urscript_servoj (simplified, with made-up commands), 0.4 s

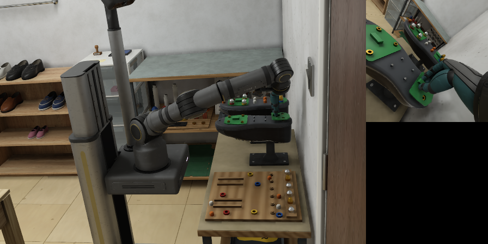R joints -144 -60 -98 48 -25 96 -74, 542 34 196, 0 0 -100, -6 100 0, 8, tips 13 29 105, 18 49 106, 4 50 105. Torso joints 406. Base. Camera 515 -1448 790, -20 90 -38, 98 17 -11
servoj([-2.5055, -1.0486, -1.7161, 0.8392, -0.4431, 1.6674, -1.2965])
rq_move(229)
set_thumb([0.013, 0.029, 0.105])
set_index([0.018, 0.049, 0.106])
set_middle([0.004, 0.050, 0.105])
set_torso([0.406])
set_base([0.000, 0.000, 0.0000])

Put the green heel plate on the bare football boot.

servoj([-2.5065, -1.0484, -1.7162, 0.8379, -0.4430, 1.6684, -1.2970])
rq_move(219)
set_thumb([0.013, 0.019, 0.106])
set_index([0.018, 0.065, 0.108])
set_middle([0.004, 0.038, 0.092])
set_base([0.000, 0.000, -0.0003])
